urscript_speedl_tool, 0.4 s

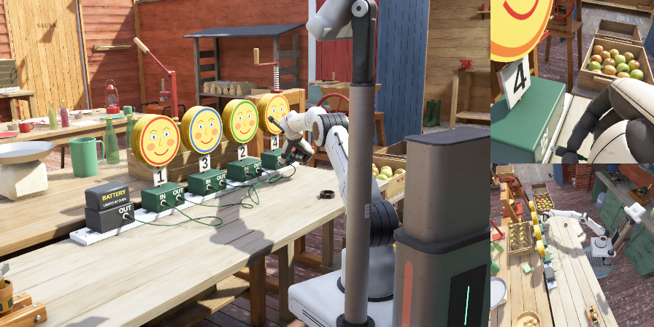R 164 566 2083, -34 89 31, 68 1 73, 0, tips 25 50 154, 26 77 157, 9 64 89, -15 61 79, -31 59 72. Base. Camera 609, -1 26 97, 100 3 0

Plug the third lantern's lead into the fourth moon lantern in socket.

speedl(in_tool([0.018, 0.000, 0.008, 0.00, 0.00, 0.00]), a=5)
rq_move(255)
set_thumb([0.000, 0.000, 0.000])
set_index([0.000, 0.000, 0.000])
set_middle([0.000, 0.000, 0.000])
set_ring([0.000, 0.000, 0.000])
set_little([0.000, 0.000, 0.000])
set_base([0.000, 0.000, 0.000])
